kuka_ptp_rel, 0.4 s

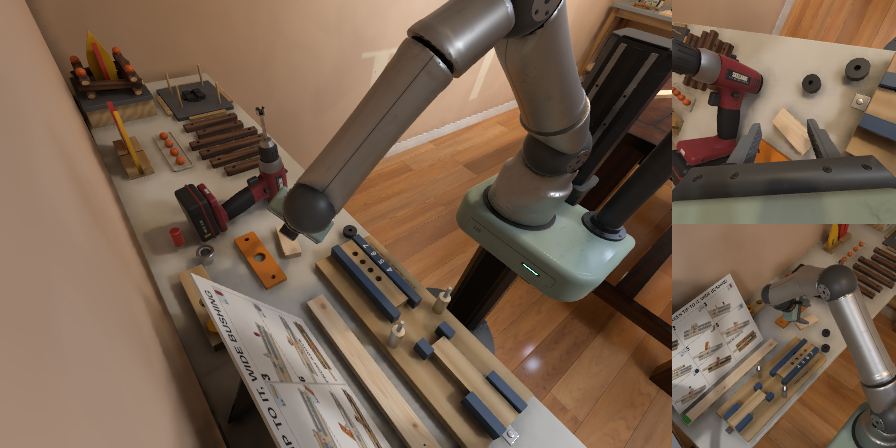R joints 14 41 4 100 -49 61 -3, 506 -233 89, -26 -59 -77, -48 76 -42, 60. Torso joints 540. Base. Camera 766 187 588, -46 -52 -71, -80 60 8

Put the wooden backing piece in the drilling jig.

PTP_REL {A1 -0.08, A2 2.06, A3 0.73, A4 -0.06, A5 -4.68, A6 0.56, A7 -11.49}
